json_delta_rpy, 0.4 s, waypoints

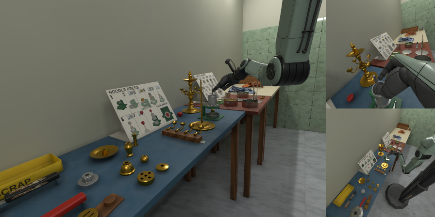R 548 -378 196, 72 25 -64, 34 -94 2, 8, tips 20 36 149, 21 76 150, 8 50 86, -13 48 79. Base. Camera 10 646 357, 69 -69 -23, -72 -69 -8

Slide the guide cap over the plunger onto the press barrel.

{"arm": {"position": {"x": -46.8, "y": -16.2, "z": 34.6}, "rotation": {"roll": 0.0, "pitch": 0.0, "yaw": 0.1}, "thumb": {"thumb_x": 0.2, "thumb_y": 0.1, "thumb_z": 0.0}, "index": {"index_x": 0.2, "index_y": 0.1, "index_z": 0.5}, "middle": {"middle_x": -1.0, "middle_y": 1.4, "middle_z": 2.5}, "ring": {"ring_x": 0.0, "ring_y": 0.0, "ring_z": 0.2}}}
